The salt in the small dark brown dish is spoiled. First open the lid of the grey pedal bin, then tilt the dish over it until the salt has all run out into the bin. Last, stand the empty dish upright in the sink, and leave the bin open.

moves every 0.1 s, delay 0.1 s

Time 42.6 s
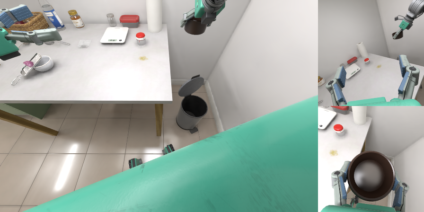C559 R533549379495573568600500507092e537451280 L422531334560507579578513439116e354489224

hold
hold
hold
R502499499
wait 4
B502503501
B504507503
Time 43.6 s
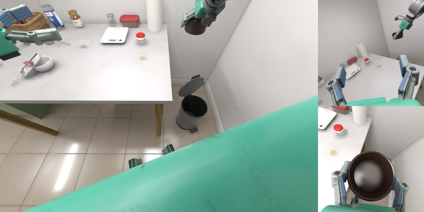C559 R533549379495573568600500507092e536451280 L422531334560507579578513439116e354489224

B506512505
B508516506
R498498498 B510520507
B512524509
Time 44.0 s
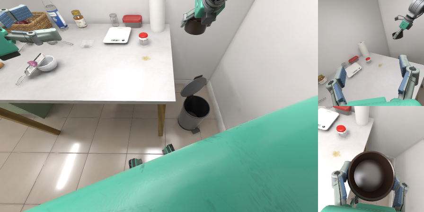C559 R533549379495573568600501507092e533451280 L422531334560507579578513439116e352489223

B514527510
B517531511
B518534513
B520538515
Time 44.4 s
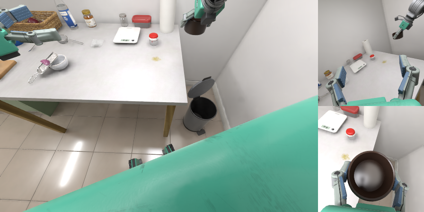C559 R533549379495573568600500507092e532452280 L422531334560507579578513439116e351489223

B521542516
R499497498 B523545517
B525548518
B527551519
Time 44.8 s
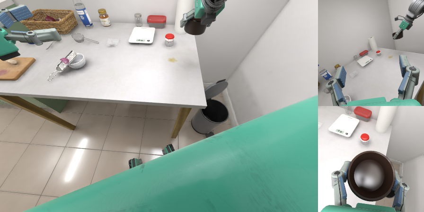C559 R533549379495573568600500507092e532452280 L422531334560507579578513439116e351489223

B528554520
B528556521
B530559522
B531561523
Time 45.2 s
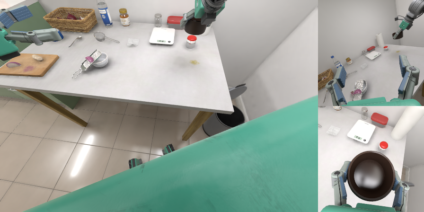C559 R533549379495573568600500507092e531451280 L422531334560507579578513439116e350489223

B532563524
B533566524
B534567525
B534568525
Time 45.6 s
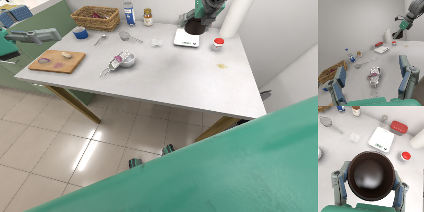C559 R533549379495573568600500507092e531451280 L422531334560507579578513439116e350489223

B535569526
B535570526
B536571527
B536572527
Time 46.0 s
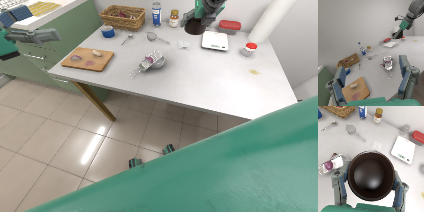C559 R533549379495573568600500507092e535451280 L422531334560507579578513439116e354489224

B537572527
B536571527
R500498498500499500500 B536571527
B535571526
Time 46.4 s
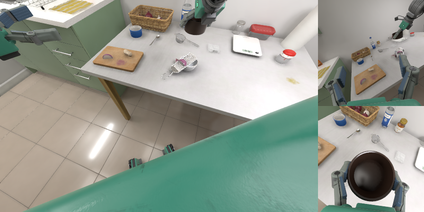C559 R533549379495573568600500507092e536451280 L422531334560507579578513439116e354489224

B535570526
B535570526
B535568526
R501498499 B534567525
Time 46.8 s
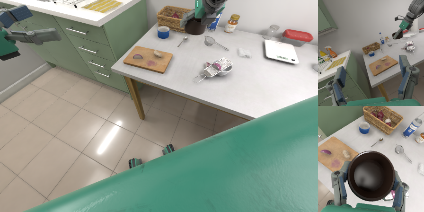C559 R533549379495573568600500508092e532451281 L422531334560507579578513439116e350489223

B533565525
B532563524
B531561523
B530559522
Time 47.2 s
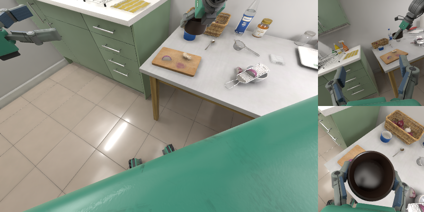C559 R533549379495573568600500508092e533451281 L422531334560507579578513439116e351489223

B528556521
B527554520
B526551519
R502498499 B525548518
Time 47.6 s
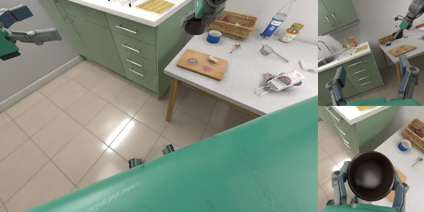C559 R533549379495573568600500508092e533451281 L422531334560507579578513439116e352489223

B524545517
B522542516
B520538514
B518535513
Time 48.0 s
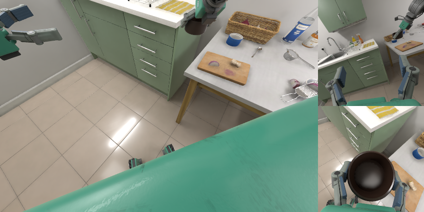C559 R533549380495573568600500508092e535451281 L422531334560507579578513439116e353489224

B516531512
B514527511
B512523509
B510520507
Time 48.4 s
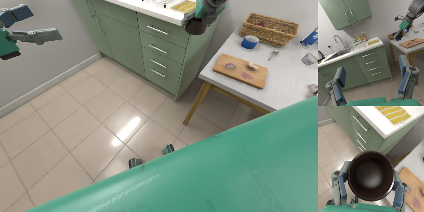C559 R534549380495573568600500508092e536451281 L422531335560507579578513439116e354488224

B508516506
B506512504
B504507503
B502504501
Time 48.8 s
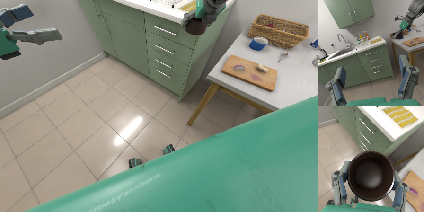C559 R534549380495573568600500508092e537451281 L422531335560507579578513439116e355488224

B503501501
B506502500
B512504500
B518507500
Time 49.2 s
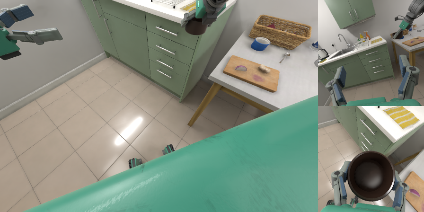C559 R533549380494573568600500508092e536451281 L422531335560507579578513439116e354489225

B523509501
B528511501
B534512501
B539513501
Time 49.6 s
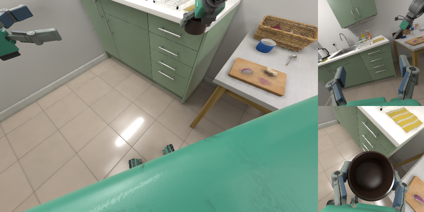C559 R533549380494573568600500508092e535451282 L422531334560507579578513439116e353489226

B543515501
B548517501
B553518501
B556520502
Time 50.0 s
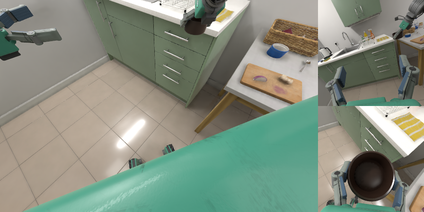C559 R533549380494573568600500508092e534451283 L422531334560507579578513439116e352489226

B560521502
B563522502
B566523502
B568525502
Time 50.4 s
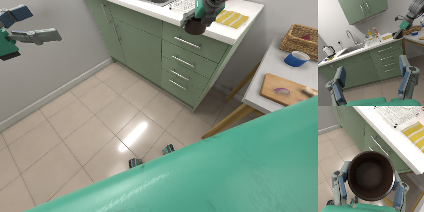C559 R533549380494573568600500508092e536451280 L422531334560507579578513439116e354489224

B570525502
B572526502
B573526502
B574526502
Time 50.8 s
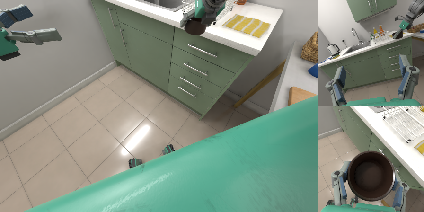C559 R533549379494573568600500508092e536451280 L422531334560507579578513439116e354489224

B574526502
B574526502
B574526502
B573526502
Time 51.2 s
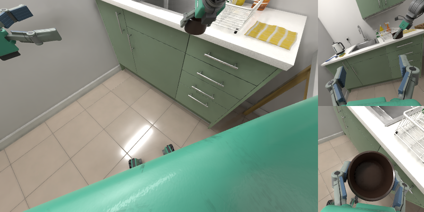C559 R533549379494573568600500508092e534451283 L422531334560507579578513439116e352489227

B571526502
B569525502
B567524502
B565523502
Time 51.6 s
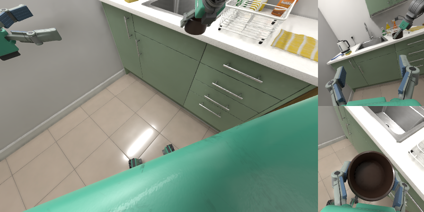C559 R533549379495573568600500508092e534451283 L422531334560507579578513439116e352489226

B562522502
B559520501
B554519501
B551518501
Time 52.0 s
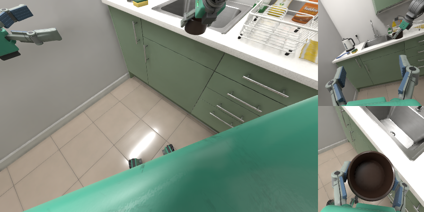C559 R533549379495573568600500508092e537451280 L422531334560507579578513439116e355489224

B546517502
B542515501
B536513501
B532511501
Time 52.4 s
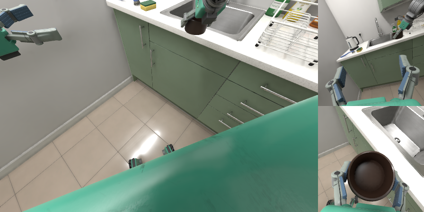C559 R533549379495573568600500508092e536451281 L422531334560507579578513439116e354489225

B526509501
B521508501
B516506500
B511504500
